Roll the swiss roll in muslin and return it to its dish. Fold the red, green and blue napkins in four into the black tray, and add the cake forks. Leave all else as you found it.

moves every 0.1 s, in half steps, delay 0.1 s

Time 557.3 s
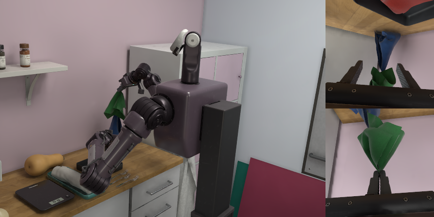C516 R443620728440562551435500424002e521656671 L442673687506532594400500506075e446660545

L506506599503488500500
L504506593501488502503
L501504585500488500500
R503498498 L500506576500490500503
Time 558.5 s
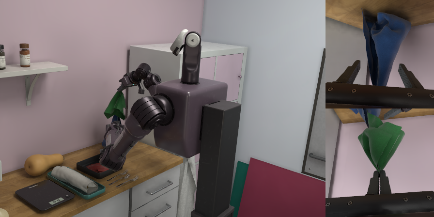C516 R443620728440562551436500424002e521656671 L441677731491531595400500491085e454658588

L495502538500496500500
L492502535500496500500
L495500531
L496500525500498500500
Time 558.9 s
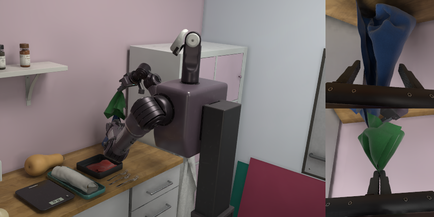C516 R443620728440562551436500424002e521656671 L439678741489531594401500488085e457653598

L497498520
L496498512501498502500
L498498504
L500498500
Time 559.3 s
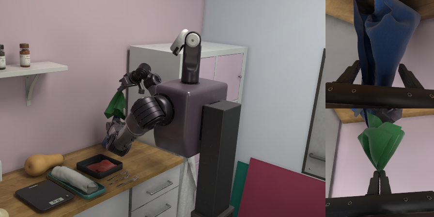C516 R443620728440562551436500424002e521656670 L438678745488531594401500487085e459649604

hold
hold
L499498496500500500494
hold
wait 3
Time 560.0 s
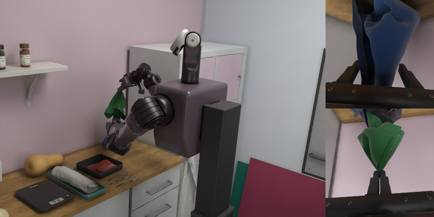C516 R443620728440562551436500424002e521656670 L438678746488531594401500487085e459648605

hold
L502498496500500500494
hold
L501498494500500500494
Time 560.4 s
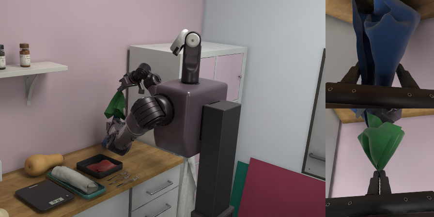C516 R443620728440562551436500424002e521656670 L438678746487531594401500487073e459648605

hold
L499496496500500500495
L500496497
hold
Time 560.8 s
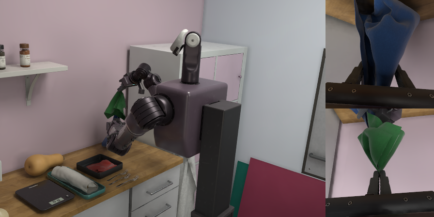C516 R443620728440562551436500424002e521656670 L438678746488531594401500487062e459648605

hold
L502496496500500500494
hold
L501498494500500500494
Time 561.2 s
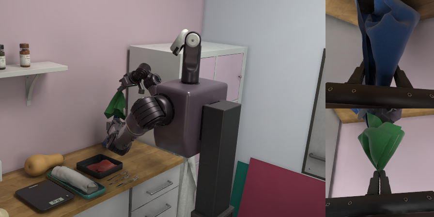C516 R443620728440562551436500424002e521656670 L438678746488531594401500487056e459648605

hold
L499498496500500500497
hold
hold
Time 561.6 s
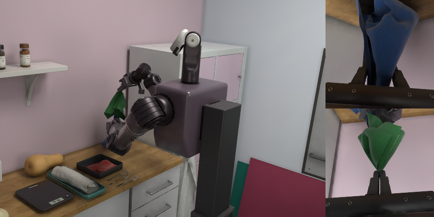C516 R443620728440562551436500424002e521656670 L438678746488531594401500487047e459648605

L502498496500500500494
hold
L500496497500500500494
L499496496
